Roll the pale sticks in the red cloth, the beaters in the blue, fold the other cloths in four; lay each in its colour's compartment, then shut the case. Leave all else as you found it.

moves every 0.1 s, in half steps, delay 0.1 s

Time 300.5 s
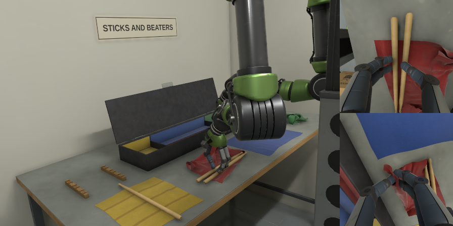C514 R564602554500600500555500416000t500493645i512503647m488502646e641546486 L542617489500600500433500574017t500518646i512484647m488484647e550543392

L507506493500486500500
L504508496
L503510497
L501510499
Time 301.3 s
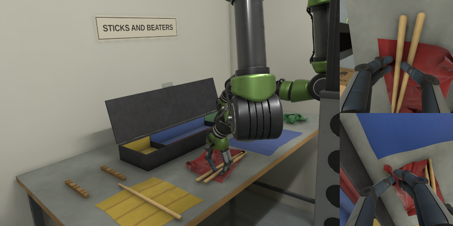C514 R564602554500600500555500416000t500493645i512503647m488502646e641546486 L543620488500600500427500568017t500518645i512484647m488484647e549543393

L501506499
hold
L501502499
hold
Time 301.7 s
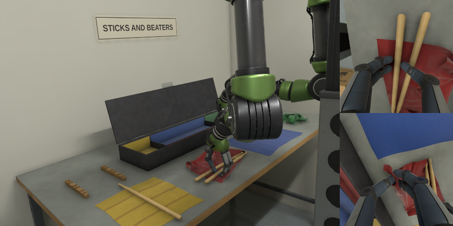C514 R564602554500600500555500416000t500493645i512503647m488502646e641546486 L543621488500600500427500568017t500518645i512484647m488484647e549543393

hold
hold
hold
hold
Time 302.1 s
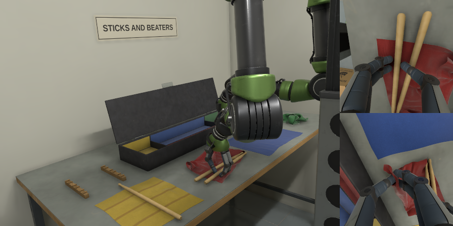C514 R564602554500600500555500416000t500493645i512503647m488502646e641546486 L543621488500600500427500568017t500518645i512484647m488484647e549543393

Lt500495500i500505500m500505500
hold
Lt500495500i500505500m500505500
Lt500500499i500501500m500506500
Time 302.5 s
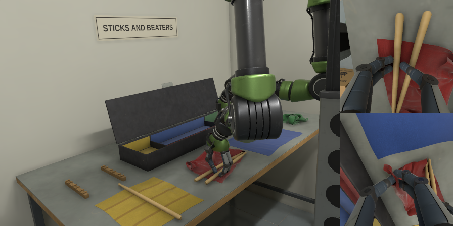C514 R564602554500600500555500416000t500493645i512503647m488502646e641546486 L543621488500600500427500568012t500515646i512486647m488487647e549543393

Lt500496499i500504499m500503499
Lt500492497i500507497m500506497
Lt500489496i500509497m500507497
Lm500507497
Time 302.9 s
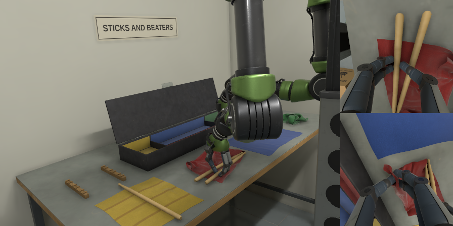C514 R564602554500600500555500416000t500493645i512503647m488502646e641546486 L543621488500600500427500568010t500515646i512487647m488488647e549543393

hold
hold
hold
L500496500
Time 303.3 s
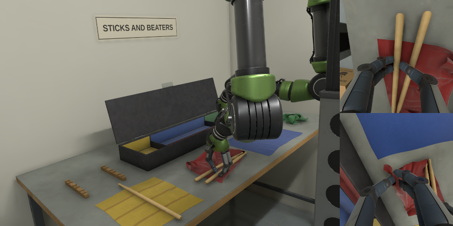C514 R564602554500600500555500416000t500493645i512503647m488502646e641546486 L543621488500600500427500568009t500514645i512487647m488488647e549543393

L500490500
L501484499
L499478496
L487474485499498501500
